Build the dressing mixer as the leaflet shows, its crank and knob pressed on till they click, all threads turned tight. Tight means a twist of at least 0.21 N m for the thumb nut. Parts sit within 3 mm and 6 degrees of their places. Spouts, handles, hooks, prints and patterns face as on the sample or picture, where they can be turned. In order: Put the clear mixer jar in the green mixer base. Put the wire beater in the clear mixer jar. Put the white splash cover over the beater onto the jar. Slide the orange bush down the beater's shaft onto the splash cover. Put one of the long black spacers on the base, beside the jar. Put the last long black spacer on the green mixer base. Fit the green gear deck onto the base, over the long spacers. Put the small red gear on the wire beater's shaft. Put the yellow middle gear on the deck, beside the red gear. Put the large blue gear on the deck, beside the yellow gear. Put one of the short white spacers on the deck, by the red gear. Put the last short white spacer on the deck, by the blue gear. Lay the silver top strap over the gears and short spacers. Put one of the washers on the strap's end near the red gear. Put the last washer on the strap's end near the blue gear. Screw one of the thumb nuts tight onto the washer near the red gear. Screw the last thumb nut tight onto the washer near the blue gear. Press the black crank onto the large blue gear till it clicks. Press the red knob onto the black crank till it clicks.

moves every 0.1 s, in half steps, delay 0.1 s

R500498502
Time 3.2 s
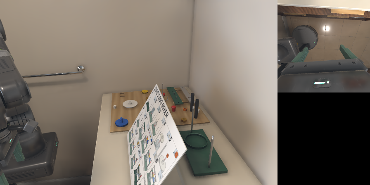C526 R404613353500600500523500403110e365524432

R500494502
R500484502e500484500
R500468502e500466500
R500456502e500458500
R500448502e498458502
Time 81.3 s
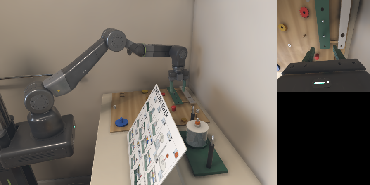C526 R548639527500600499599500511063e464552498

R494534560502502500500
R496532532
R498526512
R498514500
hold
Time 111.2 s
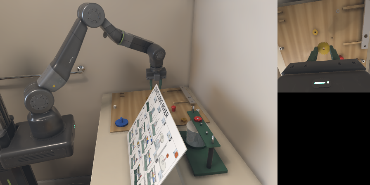C526 R517631520498598521600500507040e443522487

R536464401500498498500
R535464403
R535464403
R535466403498498500500
R536466401
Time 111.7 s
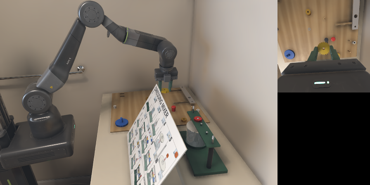C526 R527622493499598521600500508040e446520473

R536468401
R536472401
R536478401500498500500
R536484399
R536488399
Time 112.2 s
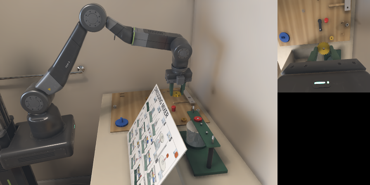C526 R539613463498598521600500510040e454524458

R536492399
R536496399500498500500
R536498399
R536500401
R529502414
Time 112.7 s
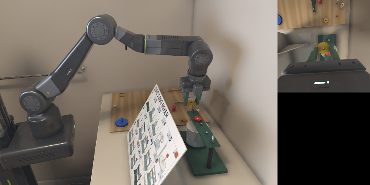C526 R549612434497598521599500511040e464536445

R522504431
R513508458
R505514483498498500500
R500510498
hold
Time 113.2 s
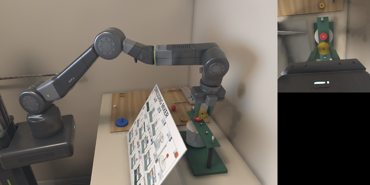C526 R554615421497598521599500511040e468543439

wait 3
R498498502
hold
R497498504
R495498505
hold
hold
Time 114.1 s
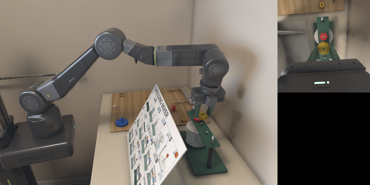C526 R554615421497598520599500512040e469543439

hold
R500508502500502498500
R500518500
R498522500500502500500
R498524500
R498524502500502500500
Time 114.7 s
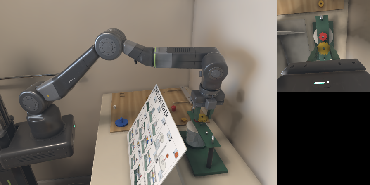C526 R554619421498598521599500510040e469544439

R498520502
R498516502
R498512502
R498512502
R498510502
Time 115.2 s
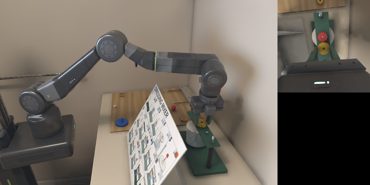C526 R555625421498598521600500509040e470545439

R496506501
hold
R498500502
hold
R498500502500500500511
